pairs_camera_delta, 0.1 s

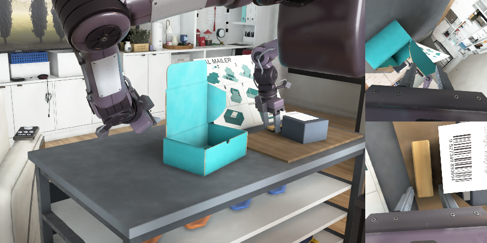R 337 21 1567, 19 91 38, 49 24 -83, 52. L -86 -23 1123, 33 4 94, -54 -81 23, 40. Base. Camera 462, 2 -96 -27

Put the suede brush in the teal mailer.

R: position x=+0 y=+0 z=+0 grip=-6 | L: position x=+0 y=+0 z=+0 | base forward=+0 left=+0 turn_left=+0.0
